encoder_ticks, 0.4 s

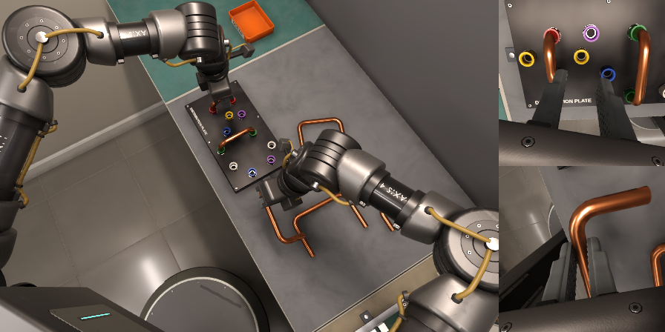R joints 99 18 -109 102 -55 21 129, 456 -54 960, -25 30 -92, 70 -60 -39, 13. L joints 105 12 -121 69 -63 22 101, 651 158 985, 7 -7 -99, -75 -66 -1, 30. Torso joints 760. Base. Camera 271 -113 1745, 30 16 -94, 44 -90 -2
3177,2257,803,3212,1417,2291,3510,13,3243,2184,670,2836,1335,2298,3199,30,760,0,0,2048

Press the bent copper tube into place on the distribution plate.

3163,2280,817,3090,1431,2443,3449,0,3301,2258,723,3132,1451,2141,3072,30,762,0,0,2048
